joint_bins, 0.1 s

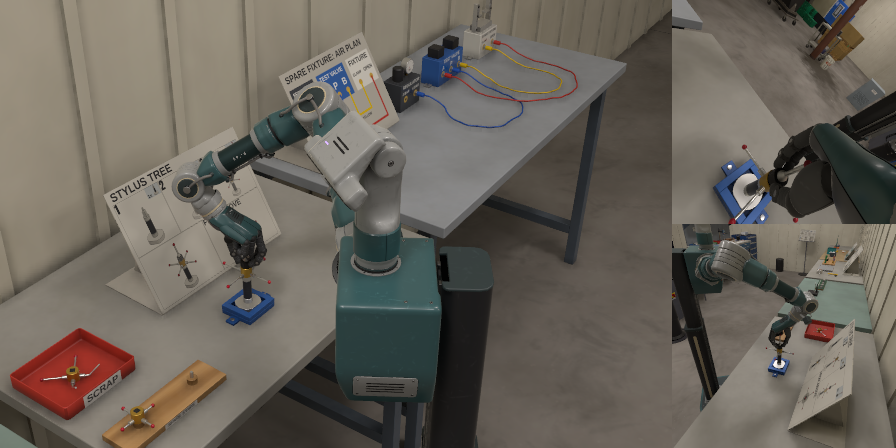R joints -36 115 7 94 -60 96 14, 332 -461 140, -2 -1 -100, -99 16 2, 16, tips 15 30 124, 23 61 125, 7 62 125, -10 40 59, -21 40 53. Torso joints 771. Base. Camera 73 1217 1314, 3 -84 -54, -100 -4 1

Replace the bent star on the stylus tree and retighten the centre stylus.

138 120 121 122 142 124 156 4 128 128 128 128 128 128 128 128 128 128 128 128 128 128 128 128 128 128 128
